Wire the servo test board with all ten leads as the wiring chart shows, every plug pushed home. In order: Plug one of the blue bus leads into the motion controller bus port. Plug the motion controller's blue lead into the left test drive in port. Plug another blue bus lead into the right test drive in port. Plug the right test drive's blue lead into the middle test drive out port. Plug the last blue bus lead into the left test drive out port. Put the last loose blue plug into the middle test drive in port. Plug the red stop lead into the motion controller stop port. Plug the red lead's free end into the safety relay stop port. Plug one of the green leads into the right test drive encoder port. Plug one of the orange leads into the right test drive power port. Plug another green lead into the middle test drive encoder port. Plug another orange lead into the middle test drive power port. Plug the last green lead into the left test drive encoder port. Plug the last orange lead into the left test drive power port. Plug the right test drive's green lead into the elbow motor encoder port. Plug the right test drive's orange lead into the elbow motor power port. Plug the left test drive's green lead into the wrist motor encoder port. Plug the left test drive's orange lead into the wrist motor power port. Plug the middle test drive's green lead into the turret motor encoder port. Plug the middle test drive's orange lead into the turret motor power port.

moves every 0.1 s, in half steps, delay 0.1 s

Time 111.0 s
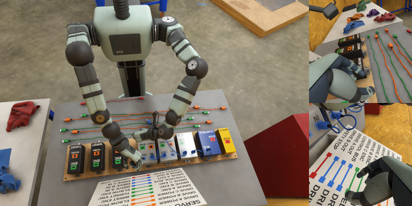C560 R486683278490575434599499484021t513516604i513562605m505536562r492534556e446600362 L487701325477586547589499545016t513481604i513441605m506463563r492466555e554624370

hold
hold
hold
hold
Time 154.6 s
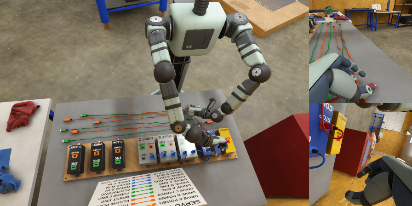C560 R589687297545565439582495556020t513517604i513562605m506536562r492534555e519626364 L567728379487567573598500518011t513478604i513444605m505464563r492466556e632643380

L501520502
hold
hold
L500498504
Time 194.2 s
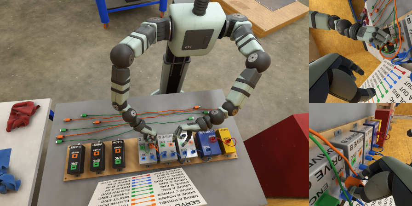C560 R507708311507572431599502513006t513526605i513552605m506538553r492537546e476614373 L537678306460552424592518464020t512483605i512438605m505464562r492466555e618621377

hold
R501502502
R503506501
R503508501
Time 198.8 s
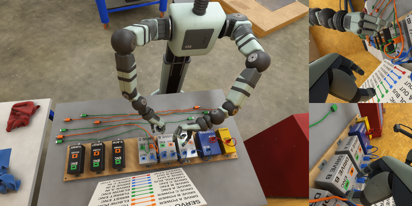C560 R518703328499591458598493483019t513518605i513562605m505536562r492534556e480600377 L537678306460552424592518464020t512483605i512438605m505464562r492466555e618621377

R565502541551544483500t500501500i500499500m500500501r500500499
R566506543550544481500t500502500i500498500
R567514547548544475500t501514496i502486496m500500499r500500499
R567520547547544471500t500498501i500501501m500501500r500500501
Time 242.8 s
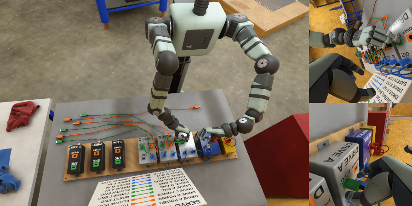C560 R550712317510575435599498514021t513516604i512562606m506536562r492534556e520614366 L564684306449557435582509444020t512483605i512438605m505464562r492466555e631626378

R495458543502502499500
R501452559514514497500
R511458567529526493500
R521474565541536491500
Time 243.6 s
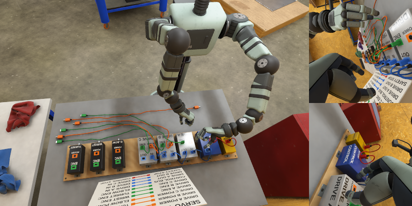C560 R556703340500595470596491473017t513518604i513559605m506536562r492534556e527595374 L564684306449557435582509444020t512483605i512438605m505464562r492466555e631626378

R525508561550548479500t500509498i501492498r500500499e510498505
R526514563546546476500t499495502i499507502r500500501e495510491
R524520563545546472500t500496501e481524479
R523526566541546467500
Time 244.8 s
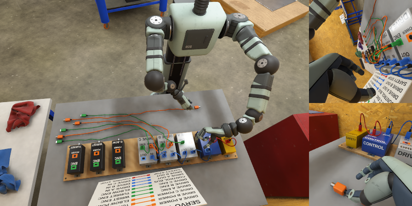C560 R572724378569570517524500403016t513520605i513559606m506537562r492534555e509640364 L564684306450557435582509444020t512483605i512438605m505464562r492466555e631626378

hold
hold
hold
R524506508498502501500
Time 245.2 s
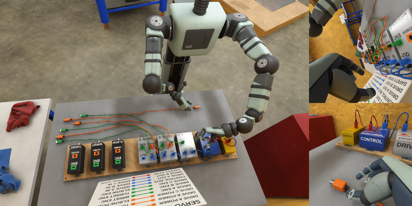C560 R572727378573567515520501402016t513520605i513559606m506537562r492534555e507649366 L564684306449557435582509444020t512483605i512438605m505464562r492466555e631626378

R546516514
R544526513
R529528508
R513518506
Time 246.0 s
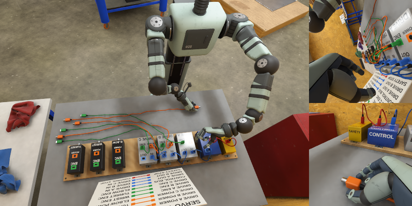C560 R581732380573567514519500402016t513520605i513559606m506537562r492534555e513655368 L564684306449557435582509444020t512483605i512438605m505464562r492466555e631626378

Rt500505500i500494500
Rt500505500i500494500
Rt500505500i501494500
Rt500504500i501494500
Rt500501500i500498500
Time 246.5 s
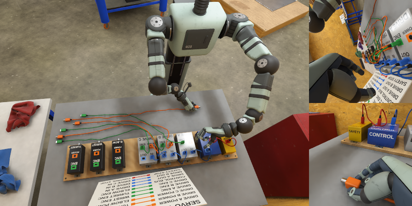C560 R581732380573567514519500402009t513524605i513553606m506537562r492534555e513655368 L564684306449557435582509444020t512483605i512438605m505464562r492466555e631626378

Rt500504499i500494498
Rt500509497i501490496m500500498r500500498
Rt501512496i502488495m500500497
Ri502490496r500500497
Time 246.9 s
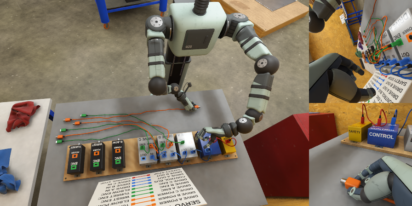C560 R581732380573567514519500402007t513524605i513551605m506537562r492534555e513655368 L564684306449557435582509444020t512483605i512438605m505464562r492466555e631626378

Rt501513497i502489497m500500497
Rr500500498
Rt501512497m500500497r500500498
hold
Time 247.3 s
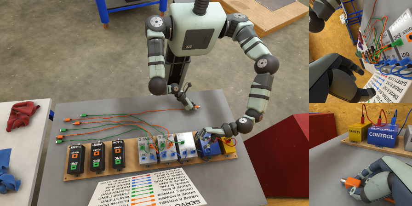C560 R581732380573567514519500402006t513526604i513551606m506537558r492534552e513655368 L564684306449557435582509444020t512483605i512438605m505464562r492466555e631626378

Rm500500497r500500498
hold
Ri502488496m500500498r500500498
Rm500500498r500501498
hold
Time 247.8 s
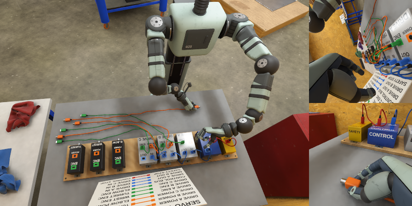C560 R581732380573567514519500402006t513526605i514551606m506537554r492534549e513655368 L564684306449557435582509444020t512483605i512438605m505464562r492466555e631626378

R499494503
R489470500498494505500
R477446496494488511500t502510497r500501499
R452438493485476523500
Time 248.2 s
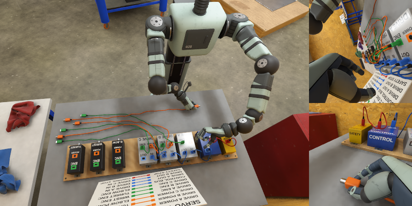C560 R579728380571569515522499402006t513526605i514551606m506537553r492535548e513652367 L564684306449557435582509444020t512483605i512438605m505464562r492466555e631626378

R429442489474462533500
R418450487470456539500i501489496
R415454485469454542500
R416458487469454542500
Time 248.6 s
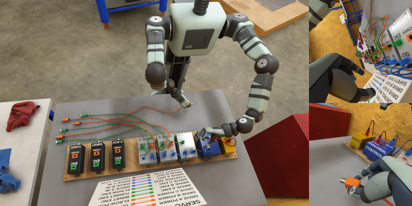C560 R564717377547587516548491413006t513525605i514551606m506537553r492536547e510628363 L564684306449557435582509444020t512483605i512438605m505464562r492466555e631626378

R416458487466452541500i501490497e511390524
R418460487466454541500e511402530
R423460483466454541500
R439460463465454537500 L506498504
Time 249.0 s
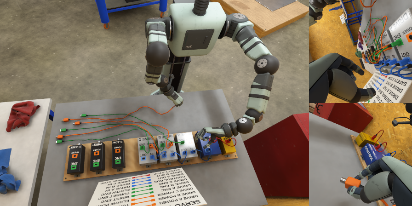C560 R545709373514599503577492437006t513525604i514551606m506537553r492536547e510604368 L564684306449557435582509444020t512483605i512438605m505464562r492466555e631626378

R461460442462454534500 L513498506
R495464414461458526500 L519498505
R524468394462462517500 L524498506
R540472386464464512500 L528500506
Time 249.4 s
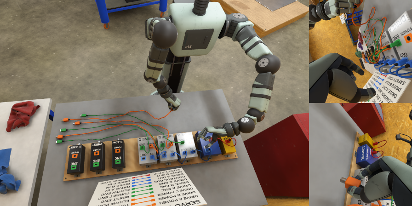C560 R538701357495597476594497467006t514525604i513551606m506537553r492536547e516589376 L567684307450557435582509444020t512483605i512438605m505464562r492466555e632626379

R542474387465466509500 L528500506
R553480392466468507500 L526498507
R561492402466468507500 L523496508
R571512417469470503500 L520498507
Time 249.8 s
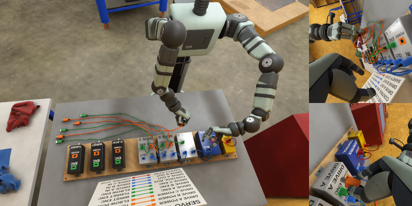C560 R549696332497587452600499492006t514525605i513551606m506537553r492536547e523589377 L573684307450557435582509444020t512483605i512438605m505464562r492466555e636626380

R574532437472474500500 L515498505
R550546462476480499500 L508500503
R519546482480484499500 L501498504
R500530496489490498500
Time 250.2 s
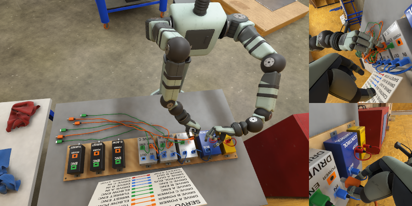C560 R562703319506577436599500510006t514525604i513551606m506537553r492536547e528601371 L576684307449557435582509444020t512483605i512438605m505464562r492466555e638625380

hold
hold
hold
hold
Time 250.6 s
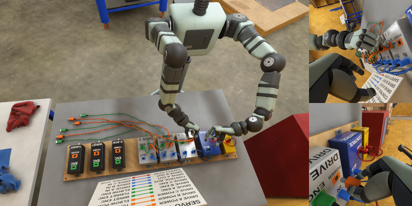C560 R561705319509574434599500513006t514525604i513551606m506537553r492536547e527606369 L576684308450557435582509444020t512483605i512438605m505464562r492466555e638625380

R502510499497500503500
R504518499493500505500
R503514501493500505500
hold
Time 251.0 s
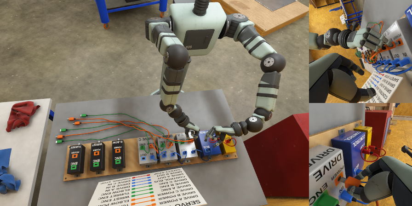C560 R562708318507573432599503513006t514525604i513551606m506537553r492536547e528608369 L576684308449557435582509444020t512483605i512438605m505464562r492466555e638625380

hold
hold
Rt500512497i502488496
R497500503501500497500t500513496i502487495
R497502503
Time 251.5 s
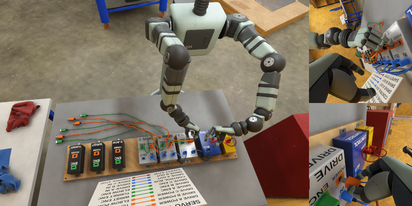C560 R562708318507572431599503513006t514525604i514551606m506537553r492536547e529608369 L576684308449557435582509444020t512483605i512438605m505464562r492466555e638625380

R499506503
R499508503
R499508503
R499506503
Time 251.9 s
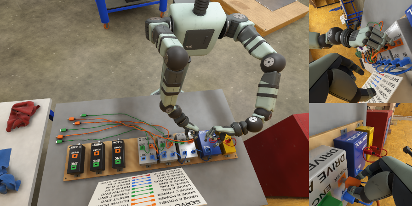C560 R562709318508572432599502513006t514526604i514551605m506537553r492536547e528610368 L576684308449557435582509444020t512483605i512438605m505464562r492466555e638625380

hold
hold
R494508500t502516495i503483494
R490514502t503527488i505473486m500500501r500500501
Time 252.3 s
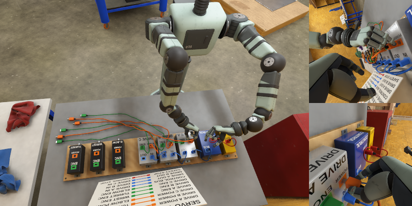C560 R562710318508572431599502513006t513526604i513551605m506537553r492536547e528610368 L576684308449557435582509444020t512483605i512438605m505464562r492466555e638625380

R487520501t505535481i507465478
R485520499t505535481m500501500r500501500
R485518499i508464477
Ri508464478
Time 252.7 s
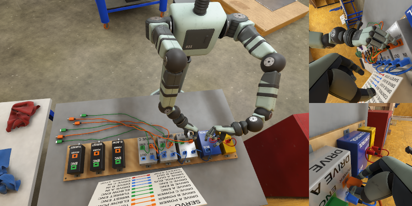C560 R561711318509572431599501514004t512528604i513552605m506537554r492536548e527613367 L576684308449557435582509444020t512483605i512438605m505464562r492466555e638625380

R489514500m500500499
hold
R489514500
R487518499
R482524498
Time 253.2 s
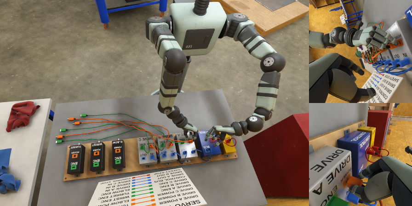C560 R561712318509572431599501514004t512529603i513553606m506538553r492537547e527613367 L576684308449557435582509444020t512483605i512438605m505464562r492466555e638626380

R480528499
R478532500
R478530498
R478530498
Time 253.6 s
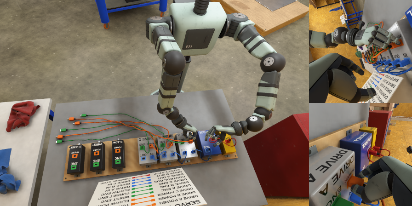C560 R560713318509572431599500514002t510532602i512556606m506538552r492537547e526615367 L576684308449557435582509444020t512483605i512438605m505464562r492466555e638626380

R480530497
Rt508527485i509457476
hold
hold
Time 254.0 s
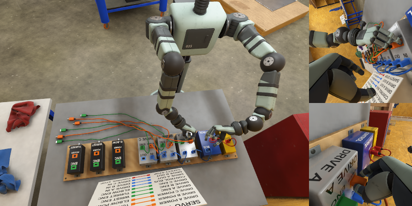C560 R559714318510571431599500514001t508535601i512559606m506538552r492537547e525617366 L576684308449556435582509444020t512483605i512438605m505464562r492466555e638626380

R491512499t507520490i507464485
R498502501t503507498i502487498
R504494500t500499500i500501500
R510488503
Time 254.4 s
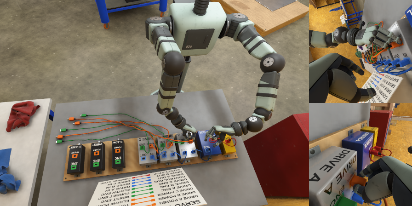C560 R560714318508572431599501513002t508534602i512559606m506538552r492537547e526616367 L576684308449557435582509444020t512483605i512438605m505464562r492466555e638626380

R511486502t499500499i500501500
R510486503t499501499i500501500
R508490505t499500499i500503500
Rt500493500i500505499m500499503r500499502
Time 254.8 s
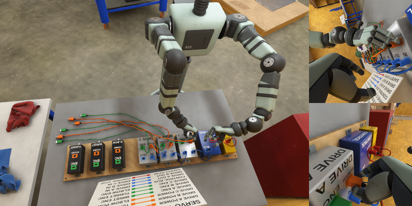C560 R561712318507573432599502513007t508530602i512561606m506538552r492537547e528613368 L575684307449557435582509444020t512483605i512438605m505464562r492466555e638625380

R505494502500500500500t503488501m500499506r500498505
R503496503t505487501i501501499m500499507r500498506
Rt504490502i500498500m500499506r500498505
R499500503t502497501i500498500m499500504r500499503
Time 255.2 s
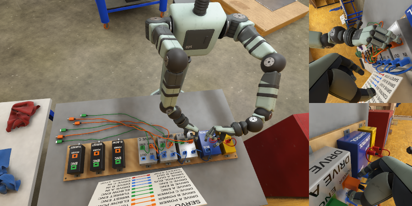C560 R562712318507573432599502513020t511518603i512564605m506537559r492535552e529612368 L576684308449557435582509444020t512483605i512438605m505464562r492466555e638625380

Ri500498500r500500502
Rm500500502
Rm500500501r500500501
R498498501
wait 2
R499500503
hold
R498490511
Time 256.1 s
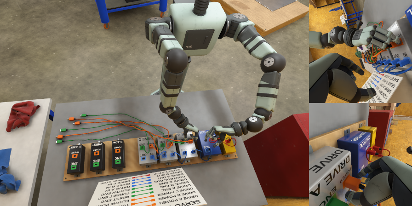C560 R562712318507573432599502513021t512516604i512562605m505536562r492534555e528612368 L576684308449557435582509444020t512483605i512438605m505464562r492466555e638625380

R496472527
R495452538
R496436540
R497420531e496428529
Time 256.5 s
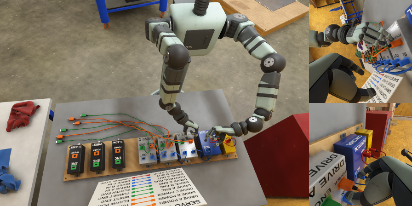C560 R561707323507573432599502513021t512516604i512562605m505536562r492534555e529606370 L576684308449557435582509444020t512483605i512438605m505464562r492466555e638625380

R498408518e484418536
R498410505e485426538
R499430503
R498456501
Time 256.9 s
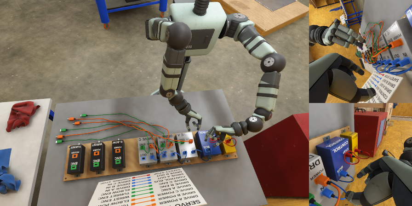C560 R561688327507572432599502513021t512516604i512562605m505536562r492534555e527589378 L576684308449557435582509444020t512483605i512438605m505464562r492466555e638625380

R499480503
hold
hold
hold
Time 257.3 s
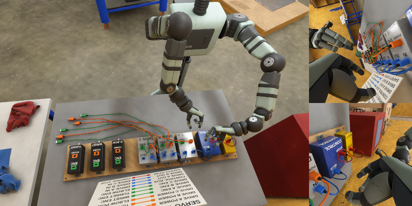C560 R561683327507573432599502513021t512516604i512562605m505536562r492534555e527585381 L576684308449557435582509444020t512483605i512438605m505464562r492466555e638625380

B500499500
B500494500
B499488500
B499481500
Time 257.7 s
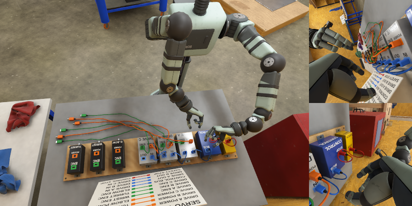C560 R560683327507573432599503513021t512516604i512562605m505536562r492534555e526585381 L575684308449557435582509444020t512483605i512438605m505464562r492466555e637625380

B499475500
B498468500
B498462499
B498457499
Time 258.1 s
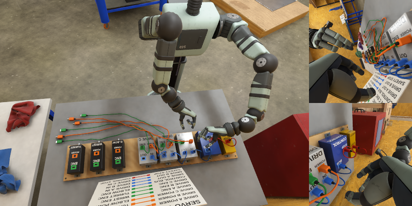C560 R550683326507573432599502513021t512516604i512562605m505536562r492534555e516585380 L565684307449557435582509444020t512483605i512438605m505464562r492466555e627625379

B497452500
B497448500
B497444500
B497440499
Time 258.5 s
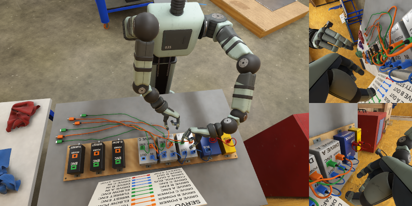C560 R530683325507573432599503513021t512516604i512562605m505536562r492534555e496585379 L545684305449557435582509444020t512483605i512438605m505464562r492466555e606625378

B496437499
B496433500
B496432500
B496430499
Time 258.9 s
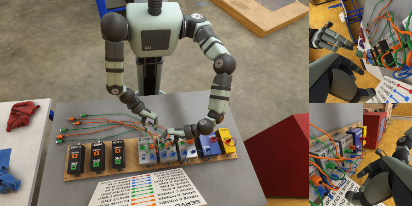C560 R502683323507573432599502513021t512516604i512562605m505536562r492534555e469585377 L517684304449557435582509444020t512483605i512438605m505464562r492466555e580625376

B496431499
B497430500
B497430500
B496431499
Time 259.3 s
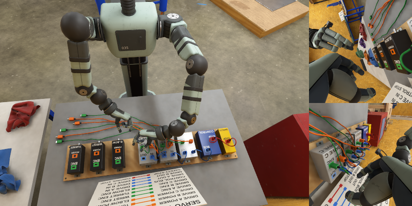C560 R472683321507573432599502513021t512516604i512562605m505536562r492534555e439585375 L487684301449557435582509443020t512483605i512438605m505464562r492466555e549625374

B496432499
B496435500
B496437500
B497441500
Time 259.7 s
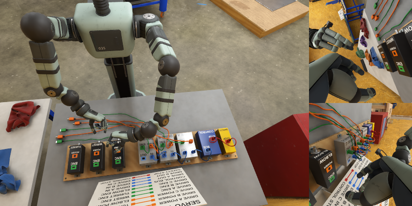C560 R442683319507573432599502513021t512516604i512562605m505536562r492534555e410585373 L457684299449557435582509443020t512483605i512438605m505464562r492466555e520625372

B497445499
B497450499
B498456500
B498460500
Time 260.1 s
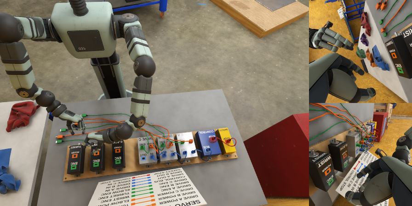C560 R418683317507573432599502512021t512516604i512562605m505536562r492534555e386585372 L433684298449557435582509443020t512483605i512438605m505464562r492466555e496625370

B498465500
B498471500
B499478500
B499484500
